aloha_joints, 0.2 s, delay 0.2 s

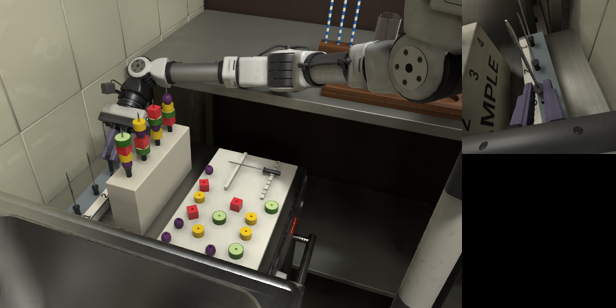R joints 19 65 -79 54 118 -79 -90, 795 264 89, -35 73 -58, 91 43 0, 13. Torso joints 664. Base. Camera 54 607 664, 57 -57 -59, -70 -71 1
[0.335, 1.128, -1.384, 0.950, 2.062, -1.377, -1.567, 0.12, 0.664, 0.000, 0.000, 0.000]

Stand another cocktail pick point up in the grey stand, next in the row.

[0.336, 1.126, -1.385, 0.951, 2.058, -1.373, -1.567, 0.00, 0.664, 0.000, 0.000, 0.000]
